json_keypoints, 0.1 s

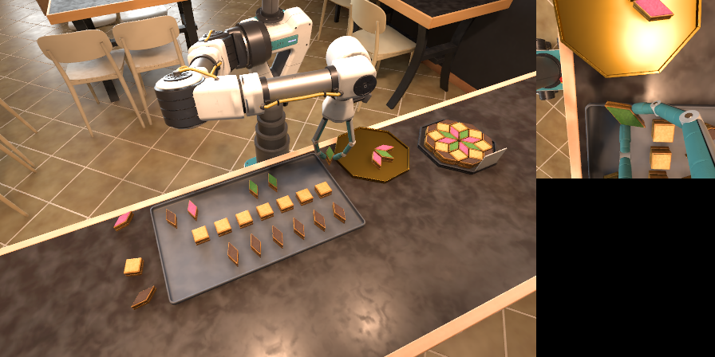R 452 -33 75, -1 -1 -100, 84 -53 0, 101, tips 0 -138 177, 15 8 201, -15 8 201. Base. Camera 950 -452 721, -59 26 -77, 44 90 -4
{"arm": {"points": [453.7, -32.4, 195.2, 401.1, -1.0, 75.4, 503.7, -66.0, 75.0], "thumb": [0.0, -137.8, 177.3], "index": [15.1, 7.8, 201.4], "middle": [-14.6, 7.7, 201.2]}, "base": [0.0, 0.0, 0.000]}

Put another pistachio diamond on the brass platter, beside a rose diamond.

{"arm": {"points": [466.7, 49.4, 191.1, 434.6, 91.9, 71.1, 498.2, 6.5, 71.1], "thumb": [0.0, -137.0, 177.7], "index": [11.1, 7.0, 200.5], "middle": [-11.2, 6.9, 200.4]}, "base": [-0.1, -0.1, 0.000]}
